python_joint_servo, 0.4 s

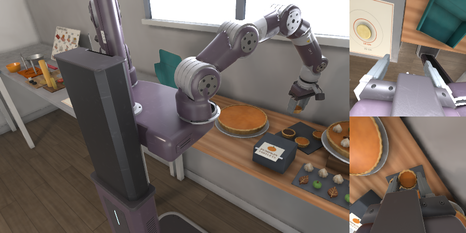R joints 22 57 11 71 18 40 -98, 546 -336 101, 11 18 -98, 88 -47 1, 48. L joints 55 3 19 116 -1 42 -55, 235 440 283, -1 0 -100, 0 -100 0, 94. Torso joints 829. Base. Camera -446 -583 675, 61 59 -53, 66 -75 -9
right.servo_j([0.384, 1.003, 0.188, 1.243, 0.323, 0.697, -1.710])
right.gripper.move(0.048)
left.servo_j([0.961, 0.048, 0.332, 2.030, -0.009, 0.731, -0.955])
left.gripper.move(0.094)
torso.move(0.829)
base.move(0.000, 0.000, 0.000)

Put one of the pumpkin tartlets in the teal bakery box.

right.servo_j([0.269, 0.789, 0.266, 1.486, 0.327, 0.646, -1.620])
right.gripper.move(0.045)
left.servo_j([0.960, 0.050, 0.332, 2.028, -0.009, 0.731, -0.954])
